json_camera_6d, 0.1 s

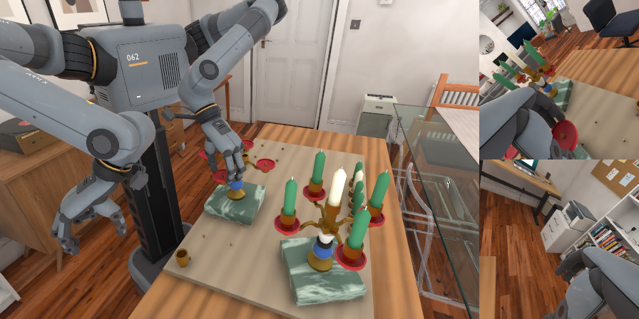R -275 150 499, 1 85 53, -91 23 -35, 66, tips 17 5 124, 27 87 125, 6 88 125, -13 40 67. L -40 35 653, 1 85 53, -74 -35 57, 45, tips 16 -12 124, 26 -74 125, 6 -74 125, -14 -43 56. Base. Camera 567, -1 -85 -53
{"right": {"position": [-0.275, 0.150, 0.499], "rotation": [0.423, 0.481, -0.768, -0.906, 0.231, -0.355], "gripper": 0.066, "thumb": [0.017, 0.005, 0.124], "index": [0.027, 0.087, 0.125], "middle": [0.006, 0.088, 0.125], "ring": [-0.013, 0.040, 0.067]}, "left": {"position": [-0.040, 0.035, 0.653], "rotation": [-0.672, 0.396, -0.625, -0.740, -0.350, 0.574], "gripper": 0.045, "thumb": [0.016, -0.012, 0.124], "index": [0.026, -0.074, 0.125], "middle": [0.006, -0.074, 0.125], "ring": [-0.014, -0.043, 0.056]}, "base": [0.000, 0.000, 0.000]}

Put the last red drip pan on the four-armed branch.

{"right": {"position": [-0.250, 0.163, 0.479], "rotation": [0.696, 0.378, -0.610, -0.718, 0.379, -0.584], "gripper": 0.065, "thumb": [0.017, 0.009, 0.124], "index": [0.027, 0.087, 0.125], "middle": [0.006, 0.087, 0.124], "ring": [-0.013, 0.041, 0.066]}, "left": {"position": [-0.039, 0.035, 0.652], "rotation": [-0.672, 0.396, -0.626, -0.740, -0.350, 0.574], "gripper": 0.046, "thumb": [0.016, -0.012, 0.124], "index": [0.026, -0.075, 0.125], "middle": [0.006, -0.075, 0.125], "ring": [-0.013, -0.042, 0.057]}, "base": [0.000, 0.000, 0.000]}
